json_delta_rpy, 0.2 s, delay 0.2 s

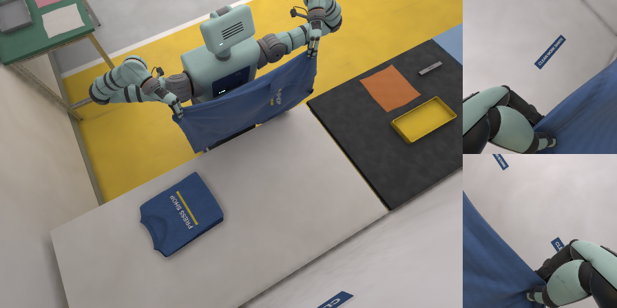R 253 -281 1314, 48 8 -88, 78 41 47, 0, tips 10 31 105, 18 39 104, 3 39 105. L 253 262 1314, 41 -22 -89, -79 41 -46, 0, tips 13 -29 105, 18 -41 105, 4 -40 106. Base. Camera 727 -313 2051, -33 15 -93, 47 88 -3

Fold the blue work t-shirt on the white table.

{"right": {"position": {"x": 27.7, "y": -0.4, "z": -3.2}, "rotation": {"roll": 0.3, "pitch": 0.1, "yaw": 1.8}}, "left": {"position": {"x": 27.6, "y": -0.1, "z": -3.8}, "rotation": {"roll": -0.4, "pitch": 0.1, "yaw": -1.7}}}
